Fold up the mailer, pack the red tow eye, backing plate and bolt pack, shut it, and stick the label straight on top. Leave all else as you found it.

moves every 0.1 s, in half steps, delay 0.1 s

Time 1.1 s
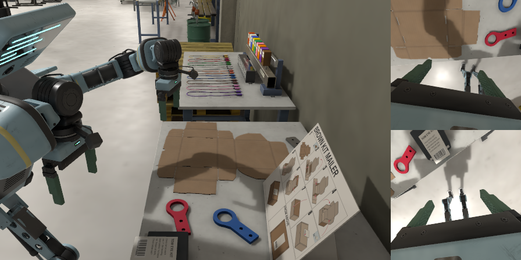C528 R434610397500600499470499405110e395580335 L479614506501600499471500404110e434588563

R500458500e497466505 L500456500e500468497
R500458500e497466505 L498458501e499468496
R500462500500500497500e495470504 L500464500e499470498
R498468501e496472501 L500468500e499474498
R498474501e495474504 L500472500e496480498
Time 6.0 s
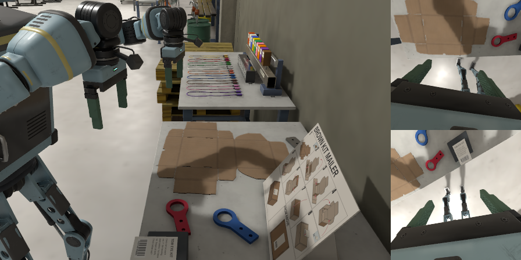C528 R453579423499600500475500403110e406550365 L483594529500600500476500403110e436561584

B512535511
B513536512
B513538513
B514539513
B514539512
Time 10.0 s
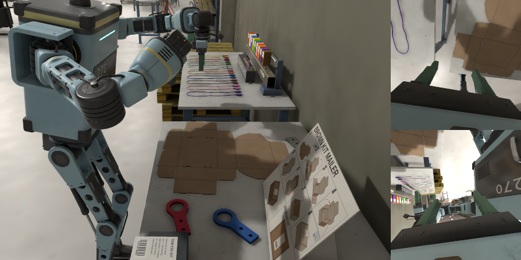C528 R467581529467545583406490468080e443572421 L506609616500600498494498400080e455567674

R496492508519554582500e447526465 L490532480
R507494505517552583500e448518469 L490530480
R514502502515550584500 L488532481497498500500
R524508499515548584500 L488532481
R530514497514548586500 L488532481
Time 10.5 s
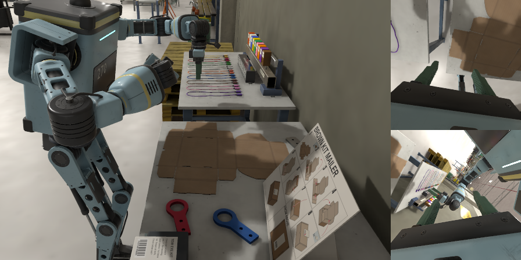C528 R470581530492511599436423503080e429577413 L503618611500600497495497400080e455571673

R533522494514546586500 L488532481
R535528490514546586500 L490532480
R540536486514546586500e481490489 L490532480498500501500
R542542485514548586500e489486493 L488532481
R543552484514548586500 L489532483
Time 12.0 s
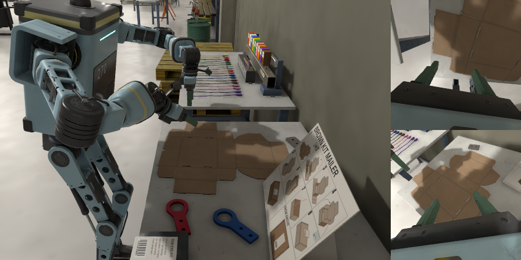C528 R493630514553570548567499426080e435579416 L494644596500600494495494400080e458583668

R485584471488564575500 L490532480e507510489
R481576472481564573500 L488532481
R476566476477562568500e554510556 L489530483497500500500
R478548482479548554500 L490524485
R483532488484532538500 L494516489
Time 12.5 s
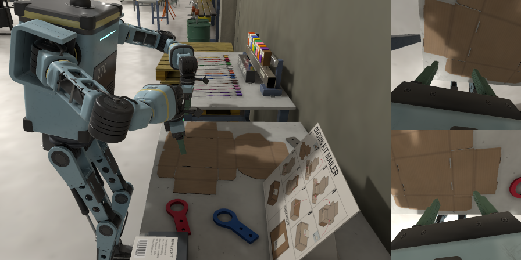C528 R488651507512598513507513401080e449583429 L491652591500600493495493400080e459587665

R489516493490516520500 L496508495
R498504497 L499502498
hold
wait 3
L500502500
hold
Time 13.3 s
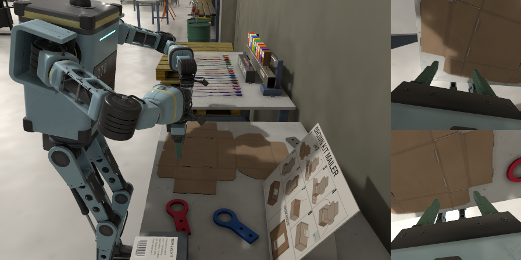C528 R486654506500600507496507400080e453584434 L490654590500600493495493400080e459588664

hold
hold
R489514499 L490512500
R476528499500502500500 L477528500
R462544497 L463544501
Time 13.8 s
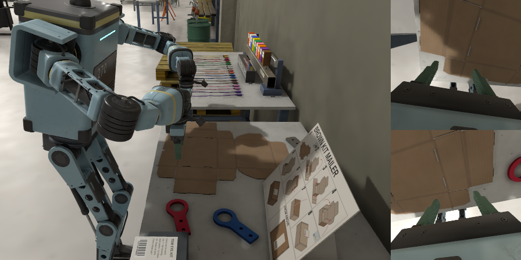C528 R483657506500600507495507400080e452586433 L488657590500600493495493400080e458590664

R454554496500502500500 L457554500
R455564497 L459562499
R464566500e488530501 L469564499500502500500
R481556502e495522507 L483554498
R494540502 L495540497
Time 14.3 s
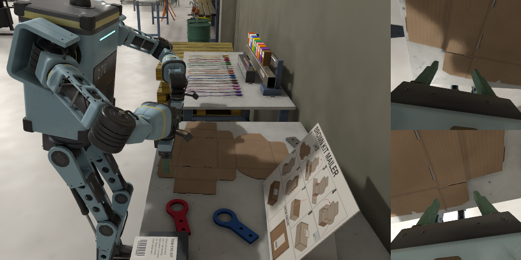C528 R474672505500600507494507400080e448593432 L478672590499600493494493400080e455596664

R501528502 L500528497
R501522502 L499524498
R498512501
L500502500
R500500500500502500500
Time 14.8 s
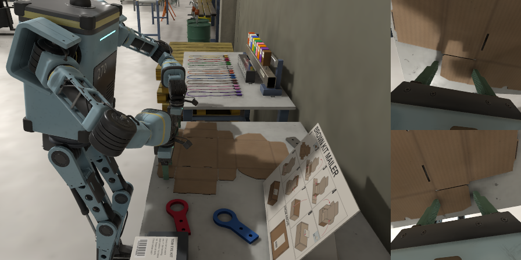C528 R473678506500600507494507400080e447596434 L478678589500600493494493400080e454600663

hold
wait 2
L500502500
R500502500
R500504500 L500502500
L500502500
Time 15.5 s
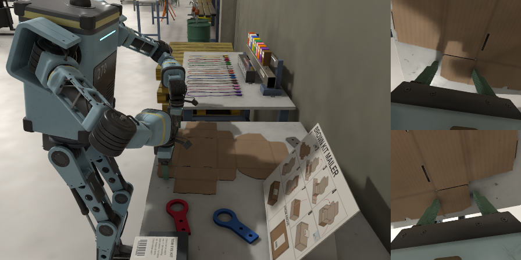C528 R473678506500600507493507400080e447596434 L478678589500600493494493400080e454600663

R501502504 L499504496
R502502509 L500504490
R501504512 L500502487
R501504514 L500502484
R500502513 L500502487
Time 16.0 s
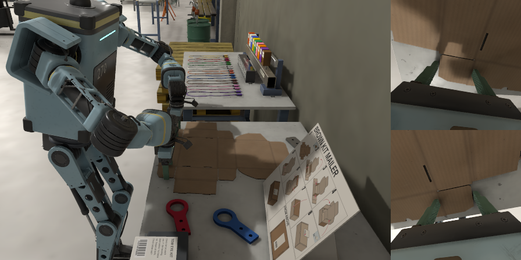C528 R474679507500600507493507400080e448597436 L478679588500600493494493400080e455601661

R501502514 L499500486
hold
R500502513504498499500
hold
hold
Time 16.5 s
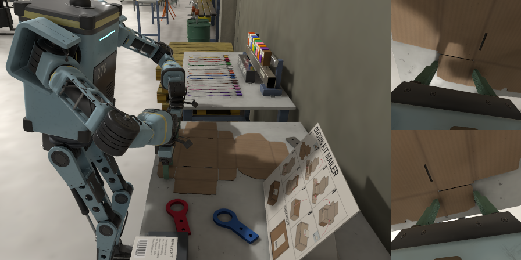C528 R474679508500600504494504400082e449598437 L478679587500600495494495400082e455601660

R507494502 L505492473
R511486491 L509486463
R511482494 L508482465
R503484508 L501484476
R500482516 L499482483
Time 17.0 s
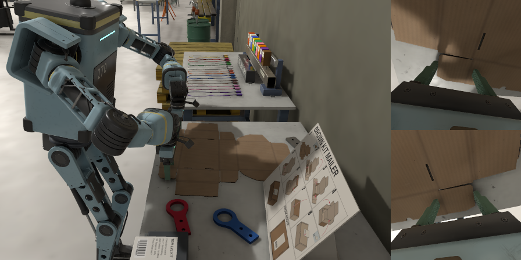C528 R475677505500600504494504400081e448596435 L480677584500600496494496400082e457602657

R499478518 L498478481
R500478520 L498476481
R502480522 L498478478
R500480523 L497480477
R501480524 L497482477
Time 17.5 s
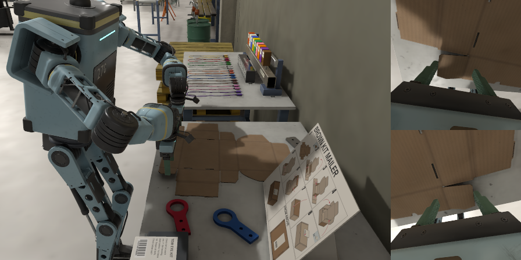C528 R475672506500600504494504400082e449594435 L480671582500600496495496400082e459600657

R500486523 L498488478
R500492520 L498492481
hold
hold
hold
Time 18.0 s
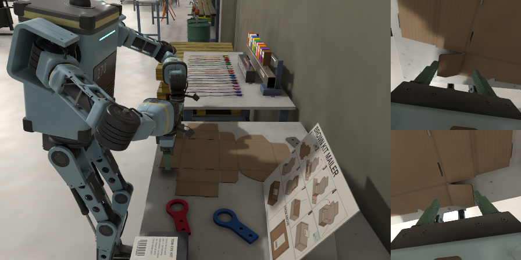C528 R475668508500600504494504400082e451593436 L480668580500600496494496400081e460599656

R499506496517500499500 L498506504484500500500
R500510480526500497500 L500510520476500501500
R500522477526500497500 L500522523473502501500
R500532480522500498500 L502530519477500500500
R499532488517500499500 L501532512483500501500
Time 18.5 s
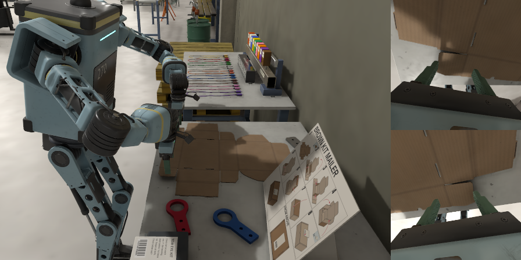C528 R475670505501599517494517402080e444593429 L480670584499599483494483402080e454599663

R500522497513500500500e487502490 L501522504488500501500
R501506507512500499500 L499506493488500501500
R501492514514500499500 L500492484487500500500
R501472517520500500500 L498472481480500500500e493486513
R500458520524500499500 L497458480476500501500
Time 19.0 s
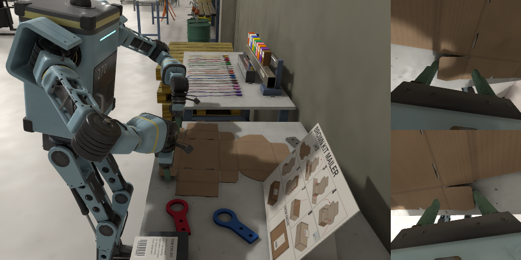C528 R475674505502595530495530405080e439594425 L480674584498595470494470405080e449600667

R501452530527500499500 L497452470473500501500
R501458540527500499500 L496458460471500502500
R502468552524500499500 L495468451476502501500
R502480552516500500470 L496480450486502501470
R502500557 L496500442493500501500
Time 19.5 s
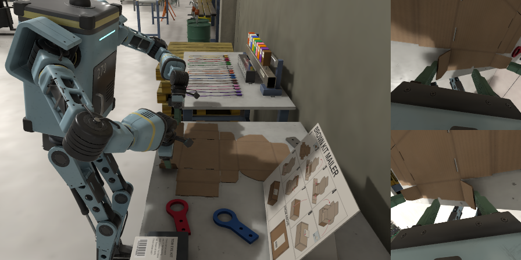C528 R476663512503587550494550414080e436592422 L479663576497587450495450414080e447597670

R502522562 L496522437
R503540559502500499500e530532545 L497540441
R503548549 L499548453
R502544532 L498544468
R500534516 L499534483
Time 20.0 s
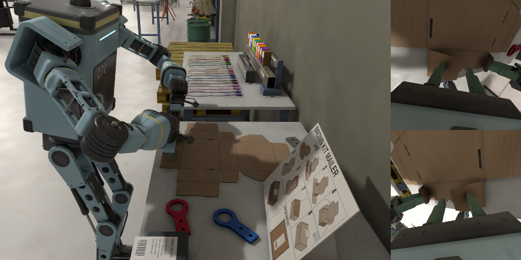C528 R477671529503585553495553415050e443601434 L478671560497585447495447415050e452607658

R501518507 L499518493
hold
hold
R500484503498500501530 L499484496501500502530e511490501
R498458501494500502500 L499458498506500501500
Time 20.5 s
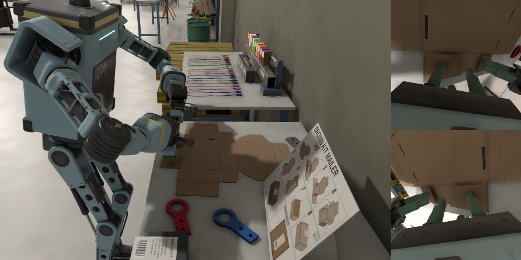C528 R477673530503585552495553415050e444602435 L478673559497585448495448415050e452608657

R502428486484500500500 L502428516516500498500
R502416463473500501500 L504414538527500499500
R508430433461500502500e524434489 L515430567537500499500
R523458409457500503500e520438490 L532458589543500500500
R550488418464500503500e517458499 L559488578536500500500
